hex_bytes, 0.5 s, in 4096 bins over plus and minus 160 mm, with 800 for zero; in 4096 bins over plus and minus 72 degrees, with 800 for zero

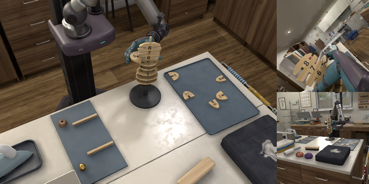R 33 816 899, 12 2 -99, -99 -11 -12, 96, tips 14 -21 119, 22 111 122, 4 109 124, -13 109 121, -28 106 101. Base. Camera 1950, 1 75 66, 100 -1 0

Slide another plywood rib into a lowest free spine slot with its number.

8008008008008008000007F18708207FF80D7F77FF7DF8037FF7B180E7FF7BC825800800800
